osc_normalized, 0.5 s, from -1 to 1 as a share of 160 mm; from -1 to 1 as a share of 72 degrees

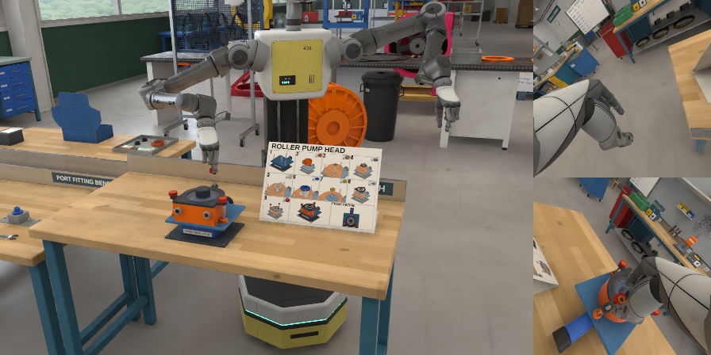R 473 -393 1060, 0 0 -100, 100 0 0, 11, tips 16 32 134, 17 71 135, 7 48 68, -11 47 60. L 486 477 1159, 0 -1 -100, -100 0 0, 24, tips 14 -23 134, 16 -79 135, 7 -47 80, -11 -44 72. Base. Camera 2111 -485 1638, -92 16 -35, 18 98 -2

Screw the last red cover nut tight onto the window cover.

[-0.012, 0.000, -0.093, 0.000, 0.000, 0.000, 1.00, 0.000, 0.000, 0.000, 0.000, 0.000, 0.000, 0.000, 0.000, 0.000, 0.000, 0.000, 0.000, 0.002, 0.001, -0.001, 0.000, 0.000, 0.000, 0.53, 0.000, 0.000, 0.000, 0.000, 0.000, 0.000, 0.000, 0.000, 0.000, 0.000, 0.000, 0.000, 0.000, 0.000, 0.000]
